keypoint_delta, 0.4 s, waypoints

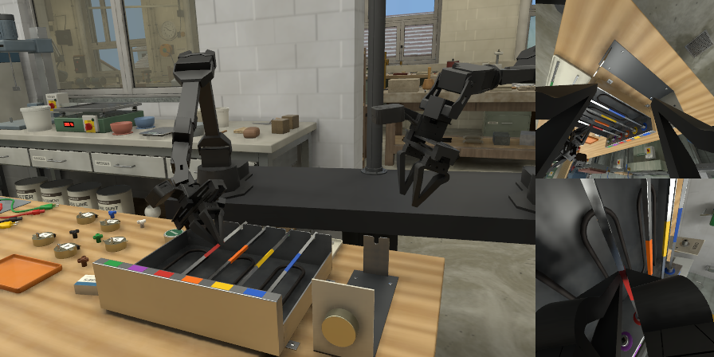R -122 356 778, 43 67 -61, 66 -69 -30, 5. L 237 246 698, -34 94 -1, 0 -1 -100, 65. Camera 1239, -1 28 96, 100 5 0

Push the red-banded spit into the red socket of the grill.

R500502500503496498497503501 L500500500500500500500500500
